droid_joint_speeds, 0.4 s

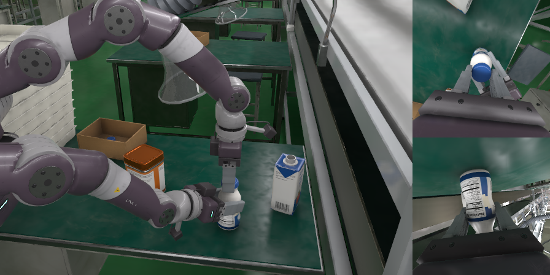R joints -49 81 18 41 0 -27 0, 536 352 76, 61 70 -38, -75 66 0, 57. L joints 19 58 -3 81 0 45 165, 533 350 135, -1 0 -100, 6 -100 0, 42. Torso joints 800. Camera 591 -374 653, -14 87 -48, 99 15 0

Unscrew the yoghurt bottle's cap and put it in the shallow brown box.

[0.00, 0.00, 0.00, 0.00, 0.00, 0.00, 0.00, 0.44, 0.00, -0.08, -0.02, 0.03, 0.00, 0.06, 0.00, 0.61, 0.000]
